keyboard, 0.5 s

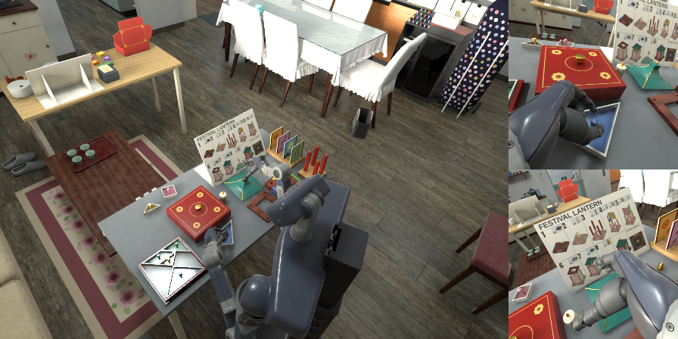R 8 1109 1038, -76 64 -1, -1 1 100, 96, tips 15 -12 123, 21 106 124, 4 106 125, -13 107 122, -28 104 102. L -79 1256 763, 50 67 55, 74 0 -67, 13, tips 15 -27 124, 15 -67 125, 6 -43 74, -10 -40 66, -22 -40 59. Base. Camera 1315, 4 73 69, 100 -5 0

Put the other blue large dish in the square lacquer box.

L> f16 s1 x9 thumb 0 -7 0 index 0 7 0
